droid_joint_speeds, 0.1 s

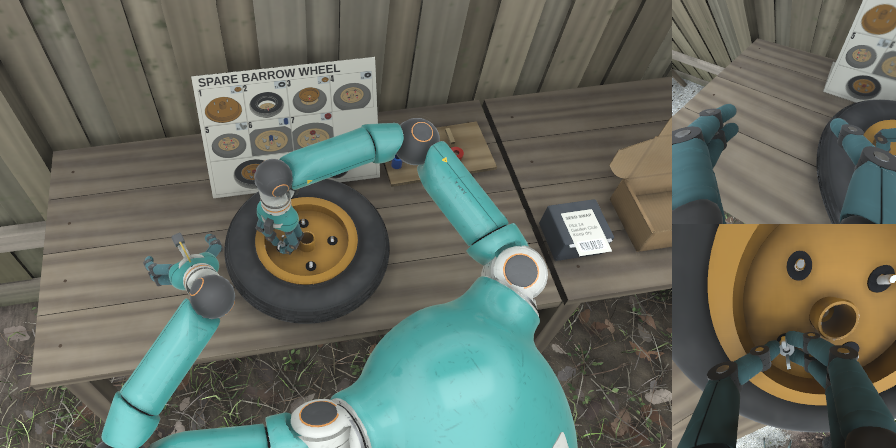R joints 133 39 -80 86 -74 91 50, 502 27 81, 0 1 -100, -89 -45 -1, 5, tips 0 -12 145, 12 9 145, -12 12 147. L joints 87 87 -23 134 -115 84 -30, 543 229 200, 81 -11 -58, -14 -99 -1, 105, tips 0 62 145, 12 -60 147, -12 -60 147. Torso joints 345. Base. Camera -115 395 1246, 42 -36 -84, -64 -77 1

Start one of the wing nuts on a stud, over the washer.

[0.08, -0.01, -0.13, -0.08, 0.15, -0.07, 2.03, 1.00, 0.000, 0.000, 0.000, 0.000, 0.000, 0.000, 0.000, 0.000, 0.000, 0.00, 0.00, 0.00, 0.00, 0.00, 0.00, 0.00, 0.17, 0.000, 0.000, 0.000, 0.000, 0.000, 0.000, 0.000, 0.000, 0.000, 0.000, 0.000, 0.000, 0.00]
